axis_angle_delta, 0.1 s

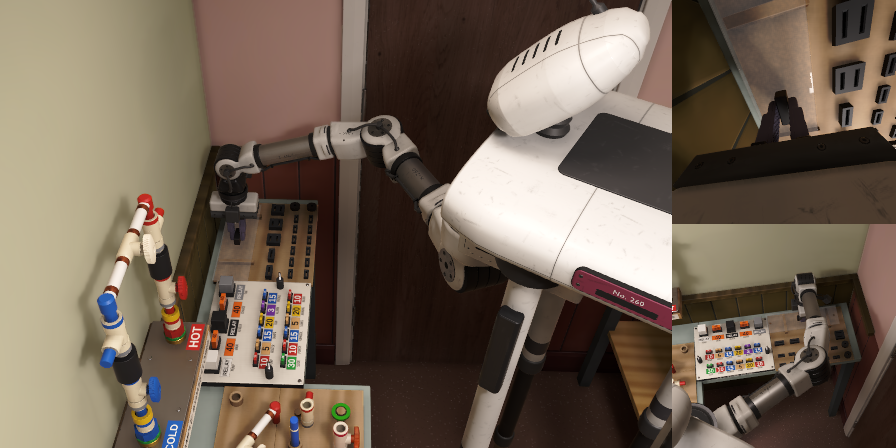R 861 -38 31, 0 0 -100, -84 -54 -1, 14. Base. Camera -33 845 1156, 42 -62 -66, -82 -57 1

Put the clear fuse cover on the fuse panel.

position: 0.0 0.0 0.6; rotation: 0.50 0.02 -0.87 0.1; gripper: 0.0
base: 0.0 0.0 0.0
